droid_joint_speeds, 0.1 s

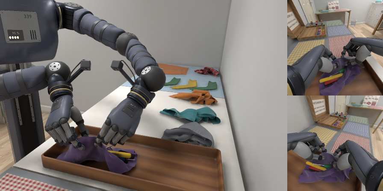R joints 48 13 -67 95 0 -94 125, 604 -11 91, 46 32 -83, 62 -79 3, 9, tips 15 30 124, 16 65 125, 6 43 74, -10 41 66, -21 39 59. L joints 72 18 -81 47 125 -58 -31, 633 19 97, -39 -40 -83, -64 77 -7, 0, tips 15 -40 123, 17 -53 124, 7 -45 63, -10 -43 56, -22 -42 51. Torso joints 659. Base. Camera 1056 -220 401, -69 64 -34, 67 74 4

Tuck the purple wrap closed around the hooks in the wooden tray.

[0.00, 0.00, 0.00, -0.01, 0.00, 0.00, 0.00, 0.93, 0.000, 0.000, 0.000, 0.000, 0.000, 0.000, 0.000, 0.000, 0.000, 0.000, 0.000, 0.000, -0.001, 0.000, 0.015, 0.00, -0.01, 0.00, -0.02, 0.00, -0.01, -0.01, 1.00, 0.000, 0.000, 0.000, 0.000, 0.000, 0.000, 0.000, 0.000, 0.000, 0.000, 0.000, 0.000, 0.000, 0.000, 0.000, 0.000, 0.000, 0.000, 0.00]
